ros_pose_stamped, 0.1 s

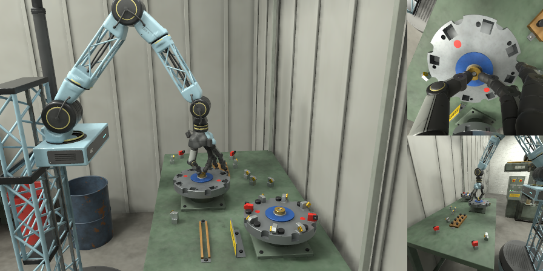R 626 -4 1001, -1 0 -100, 80 60 -1, 11, tips 0 -18 176, 30 95 175, 0 17 178, -30 96 175. Base. Camera 631 -1371 1595, 0 95 -31, 100 -1 -3
pose: {position: {x: 0.6265, y: -0.0042, z: 1.0011}, orientation: {x: -0.450, y: -0.893, z: 0.002, w: 0.004}}
gripper: {position: 0.0112}
thumb: {thumb_x: 0.0000, thumb_y: -0.0177, thumb_z: 0.1759}
index: {index_x: 0.0303, index_y: 0.0954, index_z: 0.1754}
middle: {middle_x: 0.0000, middle_y: 0.0168, middle_z: 0.1781}
ring: {ring_x: -0.0303, ring_y: 0.0961, ring_z: 0.1755}
base: {forward: 0.0000, left: 0.0000, turn_left: 0.000}

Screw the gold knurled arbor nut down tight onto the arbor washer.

pose: {position: {x: 0.6280, y: -0.0070, z: 0.9990}, orientation: {x: -0.656, y: -0.755, z: 0.002, w: -0.002}}
gripper: {position: 0.0000}
thumb: {thumb_x: 0.0000, thumb_y: 0.0033, thumb_z: 0.1660}
index: {index_x: 0.0303, index_y: 0.0944, index_z: 0.1758}
middle: {middle_x: 0.0000, middle_y: -0.0148, middle_z: 0.1621}
ring: {ring_x: -0.0303, ring_y: 0.0941, ring_z: 0.1766}
base: {forward: -0.0001, left: 0.0000, turn_left: 0.000}
